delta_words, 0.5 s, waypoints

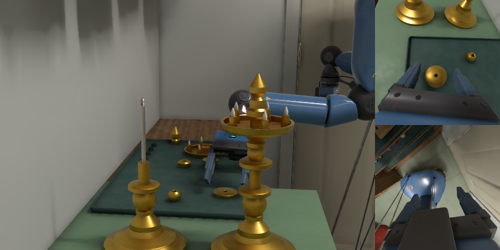R 496 388 1793, 0 100 0, 49 0 87, 94. L 92 404 1186, -24 70 -67, -94 0 33, 80. Base. Camera 1230, 0 22 98, 100 0 0

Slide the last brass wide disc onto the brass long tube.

R right 0 L left 1 down 20 tipaway 0 B500500500
